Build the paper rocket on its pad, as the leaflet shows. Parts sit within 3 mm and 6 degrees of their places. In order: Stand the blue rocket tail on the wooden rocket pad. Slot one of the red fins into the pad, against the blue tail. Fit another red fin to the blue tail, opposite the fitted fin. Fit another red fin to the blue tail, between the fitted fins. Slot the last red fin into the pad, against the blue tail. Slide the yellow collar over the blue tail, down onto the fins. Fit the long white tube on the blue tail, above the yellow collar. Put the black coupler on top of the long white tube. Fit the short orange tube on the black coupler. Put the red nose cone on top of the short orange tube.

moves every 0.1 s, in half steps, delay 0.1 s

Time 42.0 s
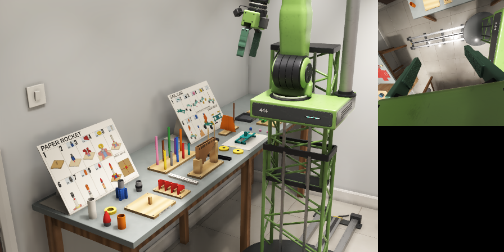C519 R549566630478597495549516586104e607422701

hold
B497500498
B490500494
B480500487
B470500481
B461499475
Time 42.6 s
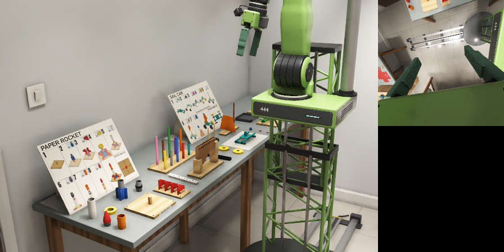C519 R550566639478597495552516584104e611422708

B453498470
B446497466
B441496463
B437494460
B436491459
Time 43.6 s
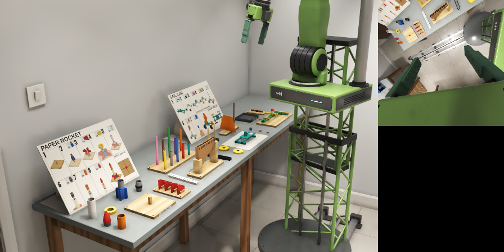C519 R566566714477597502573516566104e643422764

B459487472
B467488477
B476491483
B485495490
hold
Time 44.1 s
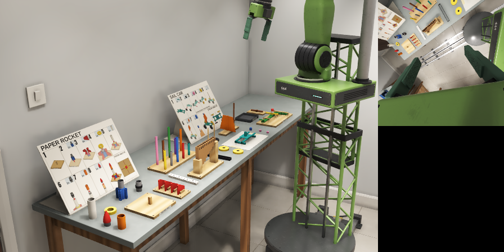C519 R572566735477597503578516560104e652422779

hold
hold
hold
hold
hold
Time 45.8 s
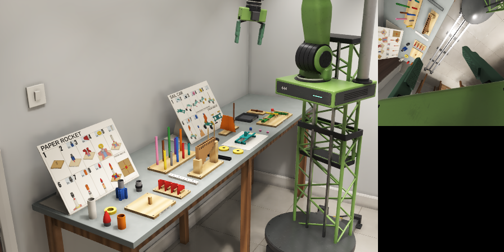C519 R559570723490599497599510512093e630423765

R438526443483566485500
R434528442482564483496
R432532442484564483500
R430534442486564482496
R428536445486564480500
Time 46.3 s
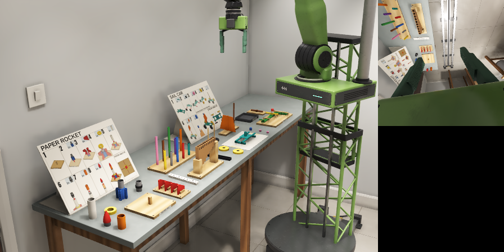C519 R541578707500599485587492451082e604429752

R424536448486562480496
R421538448486562480500
R421542448486562482496
R419546451488560480500
R417546453488560480496
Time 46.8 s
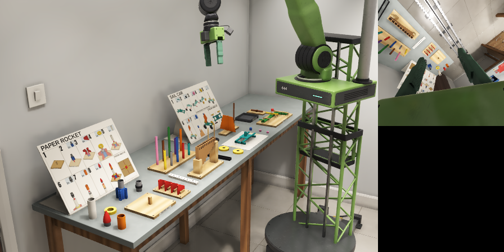C519 R520589692506596471542471414072e579440742

R414550458488560478500
R415552460488560478497
R413556460488558478500
R413556462488556478496
R410560467488556478500
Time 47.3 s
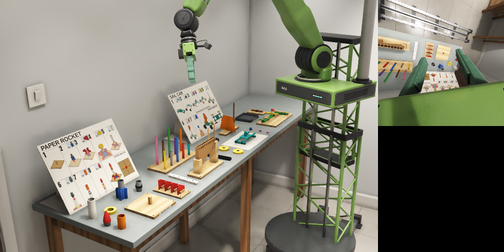C519 R497603681507590457483459410063e554456735

R409564471488556478497
R409568473487556476500
R410570477487554476500
R410572479487552476500
R413576482488552478500
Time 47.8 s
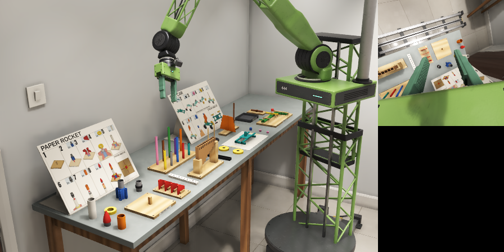C519 R470623673501583444428462442058e531476731

R414580486488550478500
R415584490487550476500
R415588492487548476500
R418592496488546478500
R420596499488544478500
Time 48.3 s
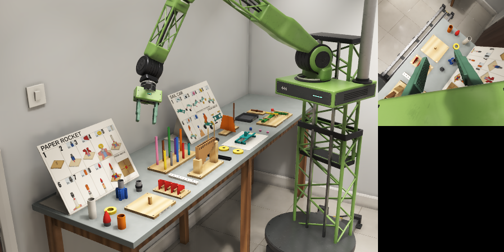C519 R449644670493578437405476480058e511501730

R423600501488544478500
R429606502488540480500
R438612504488536482500
R448616504493528485500
R462616501496516491500
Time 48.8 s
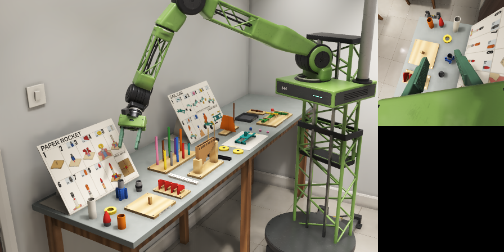C519 R430673671484573433402496519058e495531730

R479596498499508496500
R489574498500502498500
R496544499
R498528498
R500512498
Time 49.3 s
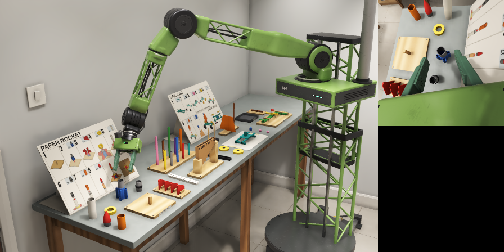C519 R425694670484573433403500524058e489547729

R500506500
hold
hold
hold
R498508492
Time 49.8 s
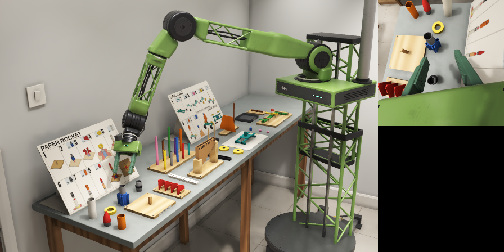C519 R425695670484573433403500524058e489548729

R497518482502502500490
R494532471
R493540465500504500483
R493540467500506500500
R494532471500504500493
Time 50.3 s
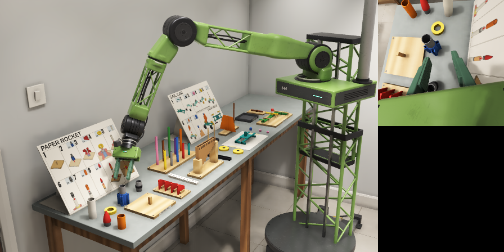C519 R423702664483573434403500526038e489556723

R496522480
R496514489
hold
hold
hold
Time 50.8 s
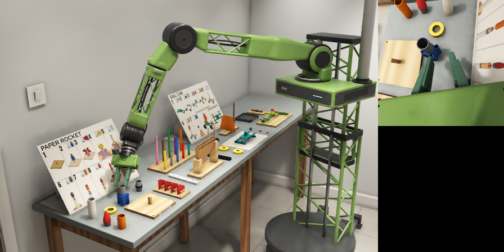C519 R423706660482573435404500527034e489560720

R503492506
R509484504498500500518
R521474484485496505500
R528472456473494507508
R518492446479496506500
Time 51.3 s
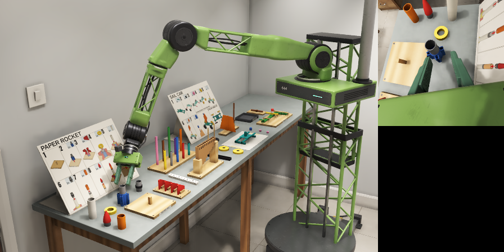C519 R427702656481566427403500525052e489558720

R502514449490498502483
R497524462
R495520476
R496508489
R499504494
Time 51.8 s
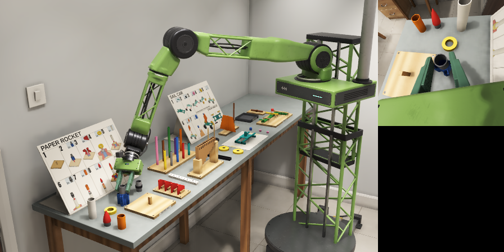C519 R427706647482562424403500524035e490564715

hold
hold
hold
R500500502500500500485
hold
hold
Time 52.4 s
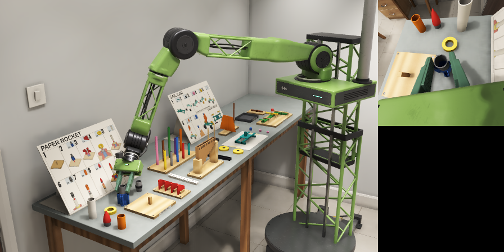C519 R427706647482562424403500524029e490565715

hold
hold
R500500500500500500496
R500494500
R500484500
R507464496500504500500
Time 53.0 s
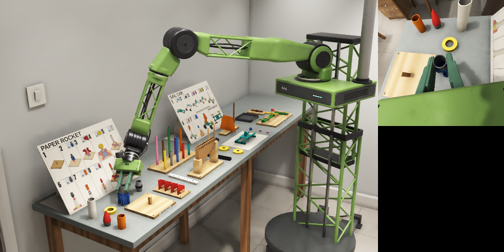C519 R427704647482562424403500524024e490563715

R521442494500512500500
R537436489500520500500
R550454484500528500500
R556474483502532500500
R562478484502534500500
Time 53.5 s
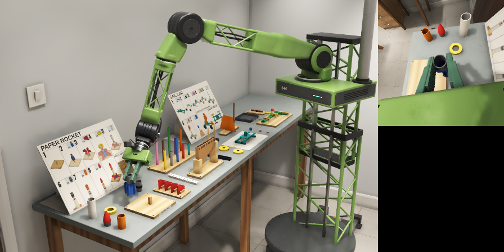C519 R437692644466562429410500543024e498545707

R566474483502534500500
R568480483502532500500
R554502485500520500500
R535524491500510500500
R516528497
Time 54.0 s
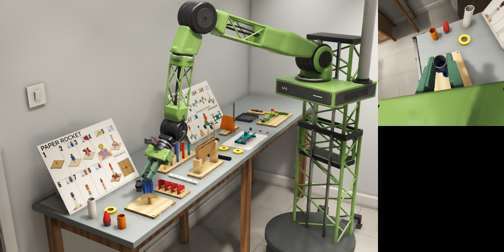C519 R452690641452563439422500562024e508538694

R506518497
R500510500
hold
R500500500
hold
hold
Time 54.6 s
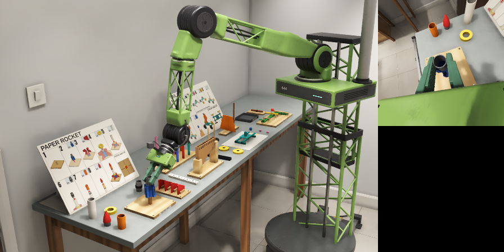C519 R453693640451563439422500563024e507541693

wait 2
R498502500500498500500
R498504500
R498506500500498500500
R498508500
R498510500
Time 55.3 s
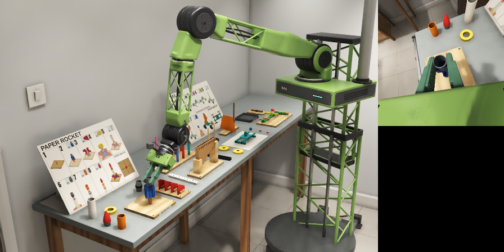C519 R452694640452563439421500562024e507542693

R500512500
R500512500
R500512500
R500510500
R502510500
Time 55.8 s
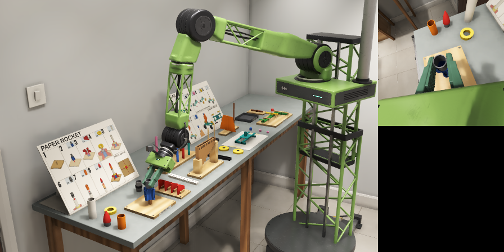C519 R452697640452563439421500562024e506545693

R500510500
R500512500
R500510500
R500510500
R500510500
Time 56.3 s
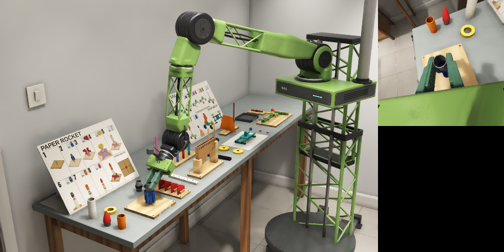C519 R452700640452563439421500562024e505548692

R500510500
R500510500
R500510500
R500508500
R500504500
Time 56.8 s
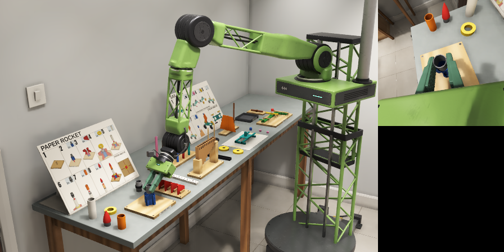C519 R452703640452563439421500562024e505550692

hold
hold
R500502500500500500515
hold
hold
hold
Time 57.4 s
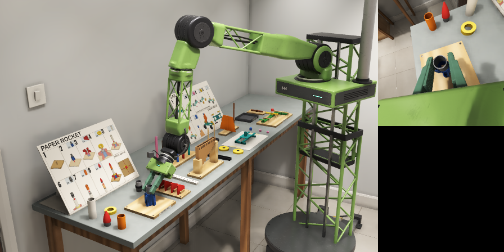C519 R452703640452563439421500562039e504550692

R503494504
R508488511
R518476529
R528466551
R535458577504498497492
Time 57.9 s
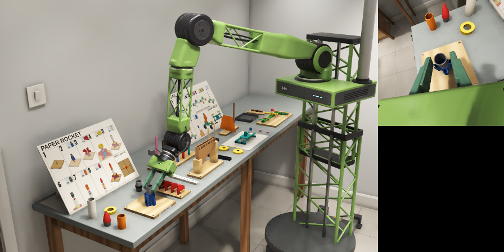C519 R455699645452563439421500562039e504544695

R539462594509494494500
R538476609511492492489
R537496617512492489500
R536514619514492489494
R535532615512492489500
